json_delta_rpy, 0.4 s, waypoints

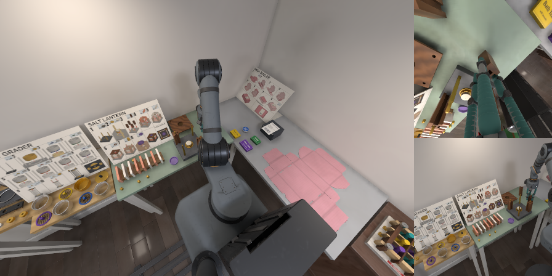R 543 -189 84, 0 0 -100, -24 -97 0, 38. Base. Camera 3 131 840, 50 -31 -81, -52 -85 0

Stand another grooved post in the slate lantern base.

{"arm": {"position": {"x": 12.7, "y": 31.9, "z": 140.9}, "rotation": {"roll": -0.2, "pitch": 0.2, "yaw": 7.7}, "grip": 0.26}}
